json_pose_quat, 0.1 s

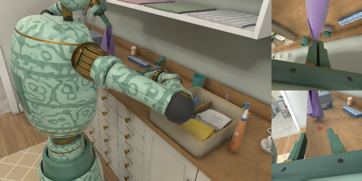R 400 -104 170, 7 99 -14, 100 -7 1, 46. L 432 297 318, 36 -49 -80, 78 62 -2, 2. Base. Camera -200 -855 600, 52 70 -49, 81 -58 3
{"right": {"position": [0.400, -0.104, 0.170], "rotation": [0.445, -0.550, -0.517, -0.482], "gripper": 0.046}, "left": {"position": [0.432, 0.297, 0.318], "rotation": [0.284, 0.410, 0.854, -0.148], "gripper": 0.002}, "base": [0.000, 0.000, 0.000]}

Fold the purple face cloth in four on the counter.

{"right": {"position": [0.401, -0.104, 0.170]}, "left": {"position": [0.431, 0.273, 0.332], "rotation": [0.293, 0.461, 0.820, -0.169], "gripper": 0.003}}
